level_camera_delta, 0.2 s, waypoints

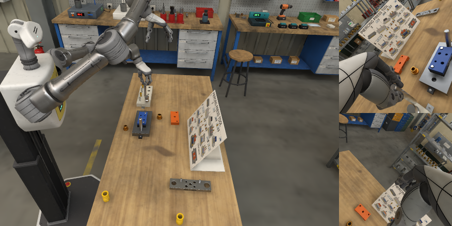R -46 458 1187, 0 100 0, 97 0 24, 104, tips 9 -10 133, 25 112 135, 7 113 135, -11 113 131. L -140 825 1334, 0 100 0, -85 0 52, 6, tips 16 -38 134, 26 -59 136, 7 -61 135, -11 -46 60. Base. Camera 1031, 2 63 78, 100 -3 0

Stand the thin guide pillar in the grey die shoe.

R500500500500500500500 L498513446499500500494t500485494i498509497m499507497r500500500 B500500500
